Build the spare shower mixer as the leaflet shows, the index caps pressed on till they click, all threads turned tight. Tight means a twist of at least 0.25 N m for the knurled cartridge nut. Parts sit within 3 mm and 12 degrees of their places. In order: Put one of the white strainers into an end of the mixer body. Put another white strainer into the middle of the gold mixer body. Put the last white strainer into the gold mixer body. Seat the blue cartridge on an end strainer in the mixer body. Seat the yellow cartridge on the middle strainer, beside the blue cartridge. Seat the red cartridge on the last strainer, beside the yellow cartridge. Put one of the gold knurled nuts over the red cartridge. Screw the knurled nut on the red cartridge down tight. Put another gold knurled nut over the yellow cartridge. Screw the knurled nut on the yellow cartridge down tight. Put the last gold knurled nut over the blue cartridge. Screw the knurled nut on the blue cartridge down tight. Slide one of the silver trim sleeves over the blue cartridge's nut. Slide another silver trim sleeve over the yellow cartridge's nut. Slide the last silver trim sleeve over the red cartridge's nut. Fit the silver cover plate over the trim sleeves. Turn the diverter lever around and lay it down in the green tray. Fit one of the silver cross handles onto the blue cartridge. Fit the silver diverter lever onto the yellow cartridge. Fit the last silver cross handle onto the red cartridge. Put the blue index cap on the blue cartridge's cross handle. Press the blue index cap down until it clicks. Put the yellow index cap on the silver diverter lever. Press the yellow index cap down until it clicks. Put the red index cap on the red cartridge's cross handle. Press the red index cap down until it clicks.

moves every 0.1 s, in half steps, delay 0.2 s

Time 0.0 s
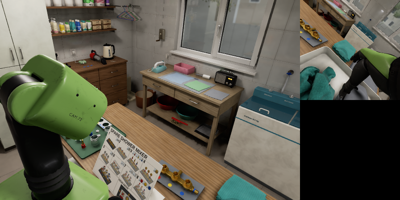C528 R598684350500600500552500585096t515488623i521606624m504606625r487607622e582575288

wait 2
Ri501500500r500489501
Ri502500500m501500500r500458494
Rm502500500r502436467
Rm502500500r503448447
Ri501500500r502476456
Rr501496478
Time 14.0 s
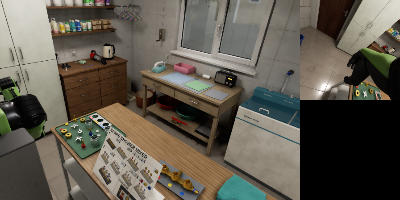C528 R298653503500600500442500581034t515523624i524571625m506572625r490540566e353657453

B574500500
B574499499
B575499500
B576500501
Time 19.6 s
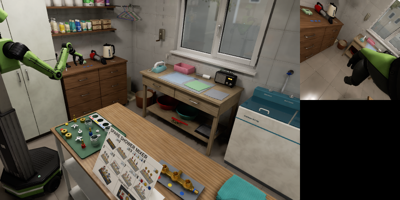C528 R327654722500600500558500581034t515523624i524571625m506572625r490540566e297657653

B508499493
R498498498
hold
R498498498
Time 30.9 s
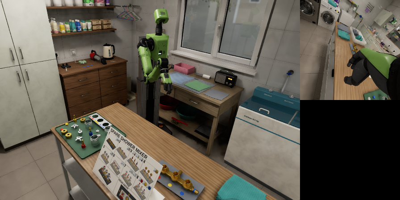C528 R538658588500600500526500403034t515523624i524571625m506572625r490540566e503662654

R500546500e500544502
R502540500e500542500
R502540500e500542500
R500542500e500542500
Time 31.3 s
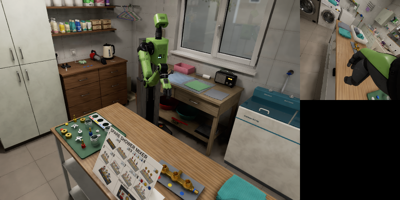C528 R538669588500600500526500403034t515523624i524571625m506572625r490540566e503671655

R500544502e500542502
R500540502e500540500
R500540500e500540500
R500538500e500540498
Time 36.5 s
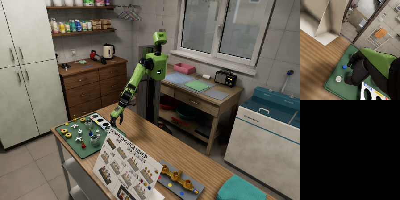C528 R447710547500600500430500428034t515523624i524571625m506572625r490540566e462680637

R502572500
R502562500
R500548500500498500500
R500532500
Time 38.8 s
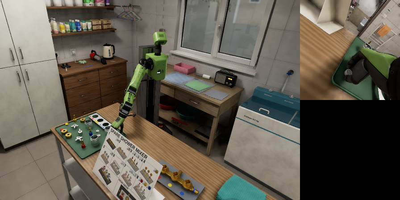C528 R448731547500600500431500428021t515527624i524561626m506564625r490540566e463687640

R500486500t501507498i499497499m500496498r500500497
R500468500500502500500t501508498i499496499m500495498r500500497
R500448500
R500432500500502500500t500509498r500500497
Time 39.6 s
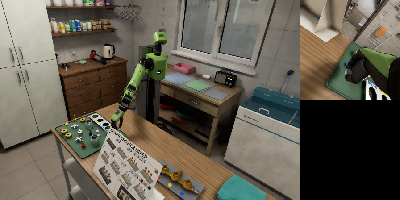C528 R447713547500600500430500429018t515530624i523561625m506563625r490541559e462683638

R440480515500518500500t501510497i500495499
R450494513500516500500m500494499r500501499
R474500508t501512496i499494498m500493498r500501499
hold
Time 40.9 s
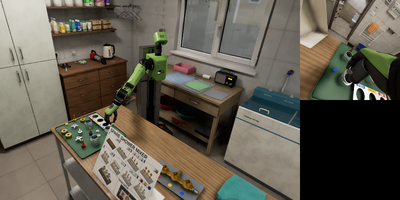C528 R438704546500600500421500439017t516530624i524560625m506562625r490543556e459677633

B550501517
B556501517
B561501518
B565501520
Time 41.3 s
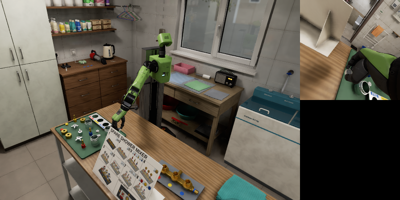C528 R456704527500600500424500435017t516530624i524560625m506562625r490543556e473677614

B568502521
B570502522
R504500500 B571502521
B571501520
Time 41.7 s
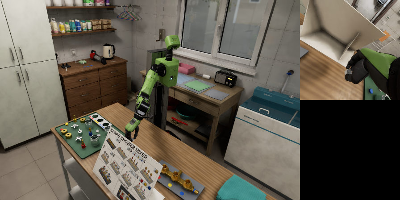C528 R483705499500600500428500431017t516530624i524560625m506562625r490543556e495677588

B570501520
B567501521
B564501521
B560501518
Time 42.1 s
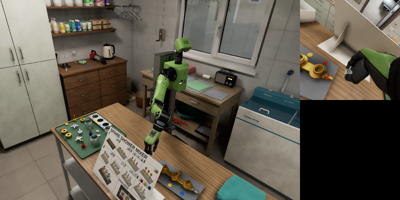C528 R514705471500600500432500426017t516530624i524560625m506562625r490543556e520677561

R498498502 B555501517
B549501515
B542501513
B535501510
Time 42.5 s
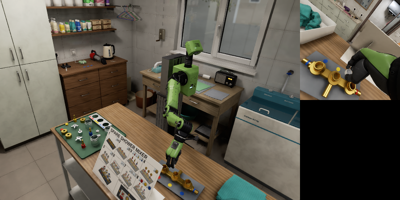C528 R543705449500600500437500422017t516530624i524560625m506562625r490543556e544677538

B527501507
Rt500514496 B519500504
B510500502
hold
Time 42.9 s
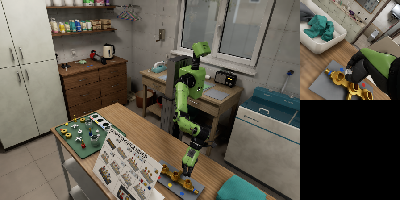C528 R562705436500600500440500420017t516530624i524560625m506562625r490543556e559677526

R498496502
hold
hold
hold
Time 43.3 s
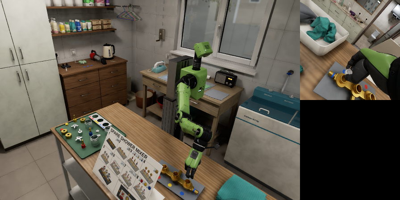C528 R563705434500600500440500420017t515530624i524560625m506562625r490543556e561677524

hold
hold
R490514510500508500500
R482530516500516500500
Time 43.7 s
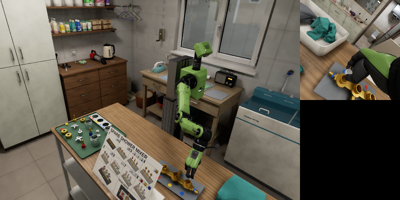C528 R564705434500600500440500420017t515530624i524560625m506562625r490543556e561677524

R486542510500514500500
R494546504
R500538502500502500500
R502522500
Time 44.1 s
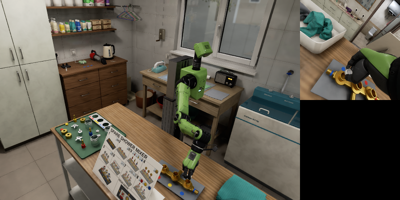C528 R561710436500600500434500425017t515530624i524560625m506562625r490543556e559680525

R500510500
hold
hold
hold
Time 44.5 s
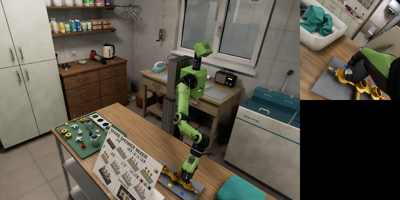C528 R561716436500600500433500426017t515530624i524560625m506562625r490543556e560682526

R500500502
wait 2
R498500500
R498504500
R500506500
R502508500
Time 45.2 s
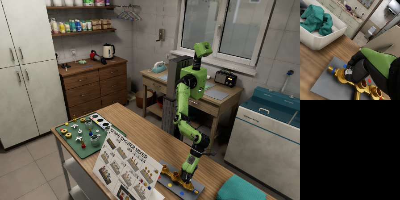C528 R561716436500600500433500426017t515530624i524560625m506562625r490543556e559682526

R500508500
R500506500
hold
hold
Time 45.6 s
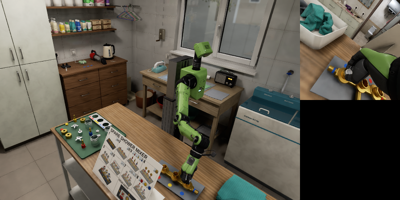C528 R561718436500600500433500426017t515530624i524560625m506562625r490543556e559682526

R500500500t500507498i499497499m500496498
Rt500499500i500499500m500499500
Rt500498500i500502500m500502500
R500498500t500498500i500503500m500503500
Rt500497500i500505500m500504500
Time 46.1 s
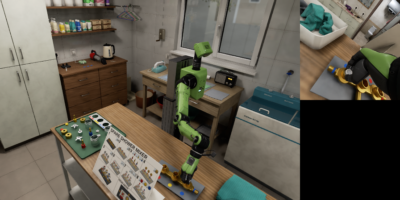C528 R561718436500600500433500426019t515528624i524560625m506563625r490543556e559682526

R500496500t500495500i500508500m500507500r500499502
R500484502r500498506
R502472502i500505500r500498508
R502456500r500498506
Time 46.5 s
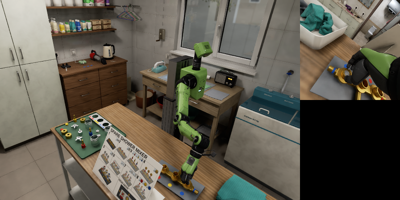C528 R561717436500600500433500426029t515524624i524567625m506569625r490542557e559682526

R506446502500496500500r500499505
R532452508502490500500
R562466513502484500500
R574482517500480500500
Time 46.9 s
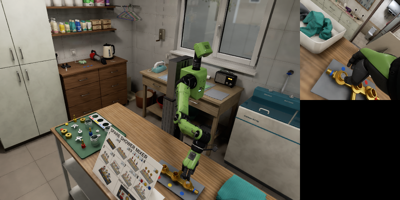C528 R562708436500600500434500424033t515523624i524570625m506571625r490540565e559680525

R570494515500480500500
R558500513500484500500
R544500509500486500500
R526500504
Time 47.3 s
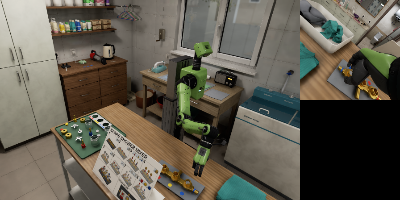C528 R577704440500600500446500416034t515523624i524571625m506571625r490540566e564682526

R510500500
hold
hold
B500500499
B497500494
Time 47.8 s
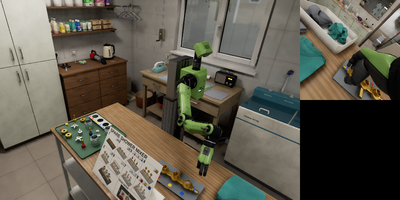C528 R581704441500600500450500414034t515523624i524571625m506571625r490540566e566683526

B492500484
B487500471
R494496502 B482501459
R494498502 B477501448
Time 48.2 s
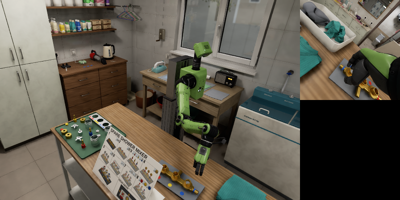C528 R574705443500600500447500415034t515523624i524571625m506571625r490540566e563683528

B472501441
B469502434
R498496502 B467502427
B465503424
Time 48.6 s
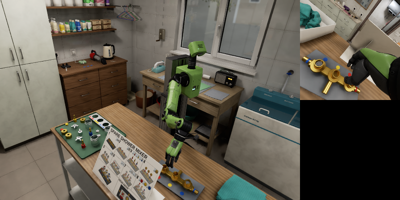C528 R535705456500600500434500425034t515523624i524571625m506571625r490540566e540683540

B463503422
B464503423
B465502426
B467502429
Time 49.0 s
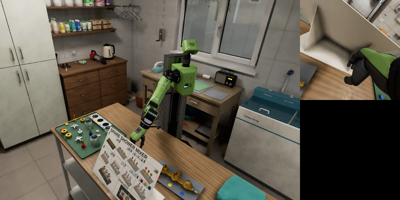C528 R482704486500600500418500442034t515523624i524571625m506571625r490540566e508683566

B469502433
B473502440
R502500500 B476501450
R504500498 B481501461
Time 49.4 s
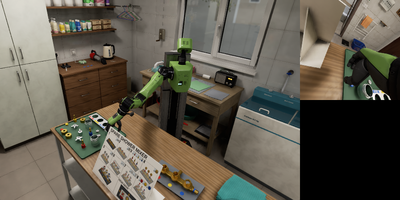C528 R443704523500600500408500461034t515523624i524571625m506571625r490540566e484683597

B487501471
B492501482
R504502496
hold
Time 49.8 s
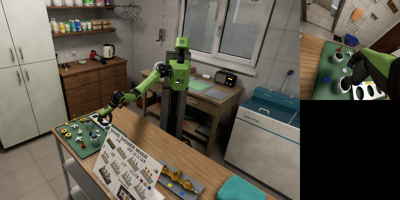C528 R426704545500600500404500471034t515523624i524571625m506571625r490540566e473683617

hold
hold
hold
R486500508500504500500
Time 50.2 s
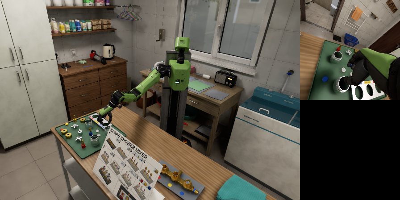C528 R426704546500600500404500471034t515523624i524571625m506571625r490540566e473683618

R472500512500508500500
R456498519500512500500
R446500525500514500500
R442500529500514500500
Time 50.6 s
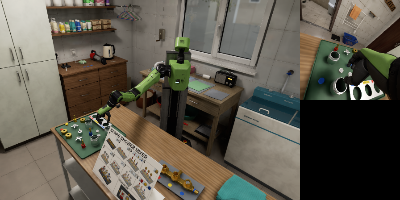C528 R422704548500600500403500475034t515523624i524571625m506571625r490540566e472682619

R444498527500512500500
R454498523500508500500
R466500518500506502500
R482500510
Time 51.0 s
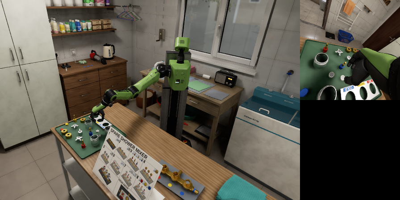C528 R410704553501600500401501484034t515523624i524571625m506571625r490540566e468678620

R494500504
hold
hold
R500514508500506500500
R498530514500510500500
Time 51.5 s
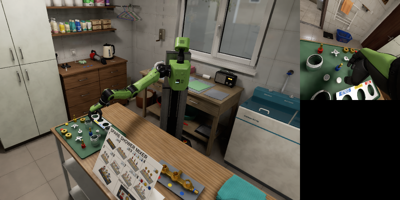C528 R406704555500600500401500486034t515523624i524571625m506571625r490540566e467676621

R498550510500508500500
R500566504500504500500
R502576500
R502576500
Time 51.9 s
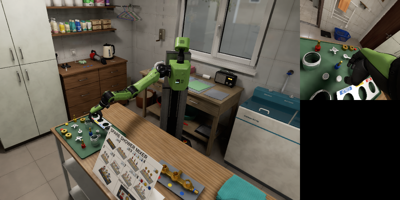C528 R406711557500600500400500491034t515523624i524571625m506571625r490540566e467679622

R500564500500498500500
R500548500
R500532500500498500500
R502520498500498500500
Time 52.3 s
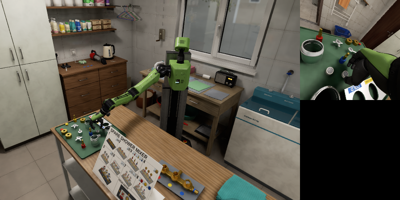C528 R406726557500600500400500491034t515523624i524571625m506571625r490540566e469684623

R502508498
hold
hold
hold
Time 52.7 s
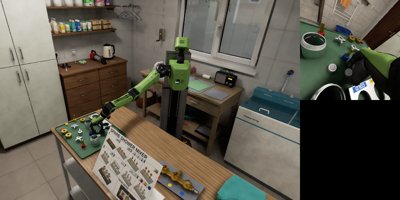C528 R406731557500600500401500490034t515523624i524571625m506571625r490540566e470685623

hold
Rt500504500i500497500m500496500
hold
R500500500t500504500m501496500
Rt500503500i500497500m501496500
Rt500503500i500497500m500496500
Rt500503500i500497500m500496500
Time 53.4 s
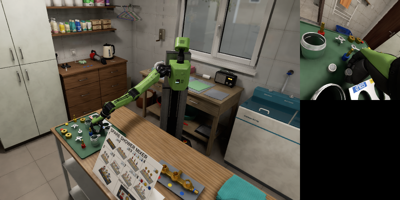C528 R406731557500600500401500490026t515526624i524568625m506567625r490540566e470685623

Rt500503500i500497500m500495500
Rt500499500i500497500m500501500
Ri500497501m500501500
Ri500497501
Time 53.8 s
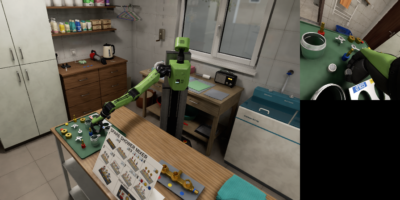C528 R406731557500600500401500490020t515528624i524564625m507563626r490540566e470685623

Ri500496500
Ri500493500
Rt500503499i500497499m500499499
Rt501508499i499497499m500496499r500501498
